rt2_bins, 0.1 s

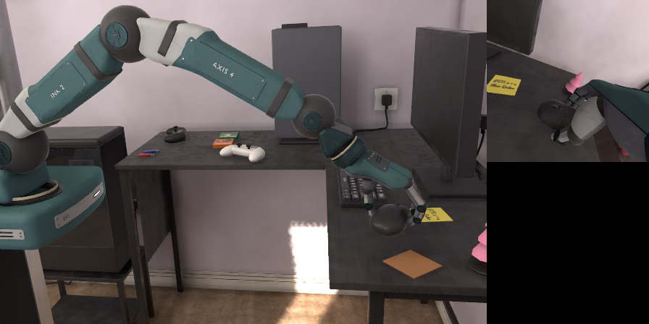R 796 -11 823, 15 24 -96, 93 -37 6, 53, tips 15 11 124, 21 78 125, 4 80 125. Camera 667 -804 1175, -17 94 -30, 99 16 -5

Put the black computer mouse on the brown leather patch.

0 135 115 124 125 123 126 153 128 128 128 128 128 128 128 128 128
